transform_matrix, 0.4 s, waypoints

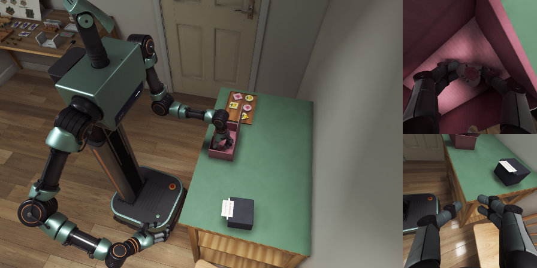R 392 -339 109, 31 78 -54, 95 -20 25, 28, tips 0 -23 145, 12 22 146, -12 22 146. L 488 193 19, 9 -3 -100, -56 -83 -3, 39, tips 0 28 145, 12 -27 146, -12 -28 146. Base. Camera 713 -631 1261, -24 56 -79, 93 36 -3
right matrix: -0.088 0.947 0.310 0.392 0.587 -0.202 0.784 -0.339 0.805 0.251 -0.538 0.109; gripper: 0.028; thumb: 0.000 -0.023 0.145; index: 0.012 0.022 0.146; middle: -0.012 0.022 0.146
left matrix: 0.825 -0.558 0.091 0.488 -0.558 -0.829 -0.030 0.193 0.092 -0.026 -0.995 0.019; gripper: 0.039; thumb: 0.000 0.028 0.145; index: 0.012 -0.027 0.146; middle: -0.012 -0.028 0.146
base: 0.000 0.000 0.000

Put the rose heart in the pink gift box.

right matrix: -0.088 0.947 0.310 0.392 0.588 -0.202 0.783 -0.339 0.804 0.252 -0.539 0.109
left matrix: 0.824 -0.558 0.093 0.488 -0.558 -0.829 -0.030 0.193 0.094 -0.027 -0.995 0.020; gripper: 0.047; thumb: 0.000 0.033 0.145; index: 0.012 -0.031 0.146; middle: -0.012 -0.032 0.147
